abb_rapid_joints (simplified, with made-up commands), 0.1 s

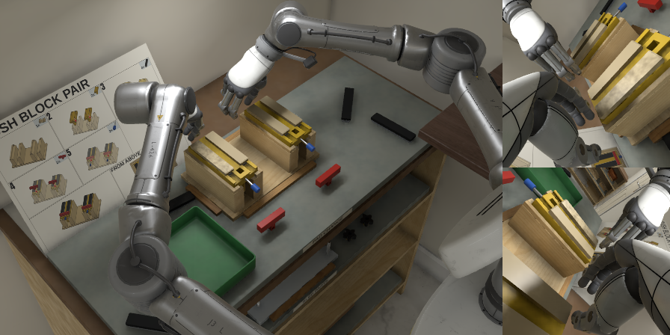R joints 81 55 -66 77 113 -61 -60, 779 -204 143, 29 -1 -96, 2 100 0, 34, tips 15 26 134, 25 76 135, 7 76 135, -11 43 72. L joints 83 27 -56 66 92 -65 -46, 794 -34 147, 29 -1 -96, 2 100 0, 35, tips 14 -25 134, 25 -76 135, 7 -77 135, -11 -44 71. Torso joints 644. Base. Camera -17 533 1127, 48 -47 -74, -70 -71 -1
T_ROB_R: MoveAbsJ [81.3,54.9,-66.4,77.1,113.2,-60.5,-60.1], v10, fine, tool0;
T_ROB_R: g_MoveTo 33.6;
T_ROB_R: Set_thumb [14.5,26.0,133.9];
T_ROB_R: Set_index [25.4,76.0,135.1];
T_ROB_R: Set_middle [6.7,75.5,135.3];
T_ROB_R: Set_ring [-10.7,43.4,71.6];
T_ROB_L: MoveAbsJ [83.3,26.8,-55.9,65.5,92.3,-64.6,-45.7], v10, fine, tool0;
T_ROB_L: g_MoveTo 35.1;
T_ROB_L: Set_thumb [14.4,-25.0,133.8];
T_ROB_L: Set_index [25.5,-76.1,135.3];
T_ROB_L: Set_middle [6.8,-76.5,135.1];
T_ROB_L: Set_ring [-11.1,-43.8,71.0];
Set_torso [644.2];
Set_base [0.0,0.0,0.0];

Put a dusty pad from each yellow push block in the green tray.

T_ROB_R: MoveAbsJ [79.9,59.7,-66.9,87.1,111.6,-57.0,-55.3], v400, fine, tool0;
T_ROB_R: g_MoveTo 34.7;
T_ROB_R: Set_thumb [14.8,25.0,134.5];
T_ROB_R: Set_index [25.4,76.1,135.3];
T_ROB_R: Set_middle [6.7,76.1,135.8];
T_ROB_R: Set_ring [-10.7,43.4,71.9];
T_ROB_L: MoveAbsJ [81.5,31.2,-58.0,76.7,90.2,-62.0,-38.6], v500, fine, tool0;
T_ROB_L: g_MoveTo 32.9;
T_ROB_L: Set_thumb [14.4,-24.0,133.8];
T_ROB_L: Set_index [25.5,-77.1,135.3];
T_ROB_L: Set_middle [6.9,-76.5,136.1];
T_ROB_L: Set_ring [-11.1,-42.8,71.0];
Set_base [0.1,-0.2,0.0];
